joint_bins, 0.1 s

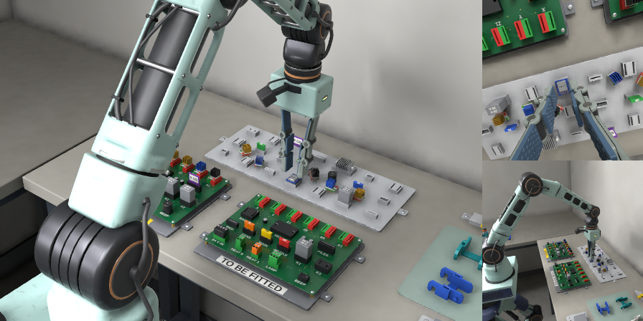R joints -4 33 6 92 -4 55 8, 555 75 48, 0 0 -100, -5 100 0, 22. Torso joints 313. Base. Camera -336 -493 749, 66 51 -55, 63 -78 3

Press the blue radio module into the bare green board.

129 128 128 131 129 123 127 34 128 128 128 128
